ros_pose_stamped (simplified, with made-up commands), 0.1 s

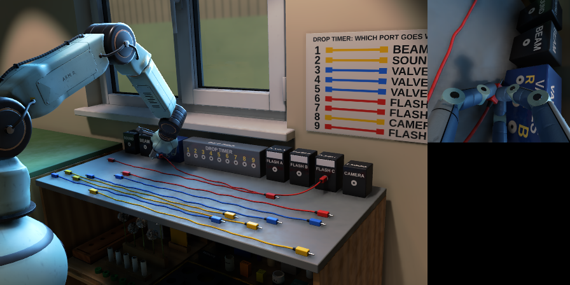R 651 246 42, 37 67 -64, 91 -14 38, 4, tips 0 -12 146, 3 2 141, -12 9 146. Base. Camera -403 -844 484, 76 60 -27, 61 -79 -6
pose: {position: {x: 0.6510, y: 0.2461, z: 0.0419}, orientation: {x: -0.635, y: -0.646, z: -0.408, w: 0.115}}
gripper: {position: 0.0038}
thumb: {thumb_x: 0.0000, thumb_y: -0.0118, thumb_z: 0.1457}
index: {index_x: 0.0028, index_y: 0.0019, index_z: 0.1410}
middle: {middle_x: -0.0116, middle_y: 0.0085, middle_z: 0.1459}
base: {forward: 0.0000, left: 0.0000, turn_left: 0.000}

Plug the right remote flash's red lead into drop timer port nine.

pose: {position: {x: 0.6438, y: 0.2089, z: 0.0710}, orientation: {x: -0.665, y: -0.611, z: -0.419, w: 0.094}}
gripper: {position: 0.0000}
thumb: {thumb_x: 0.0000, thumb_y: -0.0006, thumb_z: 0.1396}
index: {index_x: -0.0009, index_y: 0.0001, index_z: 0.1391}
middle: {middle_x: 0.0015, middle_y: -0.0045, middle_z: 0.1369}
